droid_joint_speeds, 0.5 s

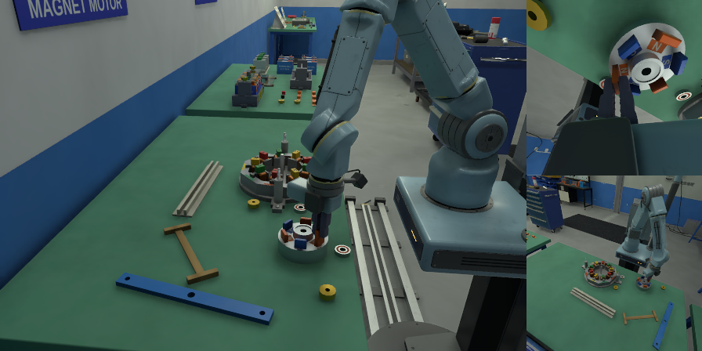R joints -17 33 24 122 -36 34 0, 401 250 67, 0 0 -100, 80 -60 0, 6. Torso joints 543. Base. Camera 450 920 498, 9 -90 -43, -99 -10 1

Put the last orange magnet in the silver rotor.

[-0.03, 0.05, -0.05, 0.01, -0.02, -0.07, 0.05, 1.00, 0.000, 0.000, 0.000, 0.000]
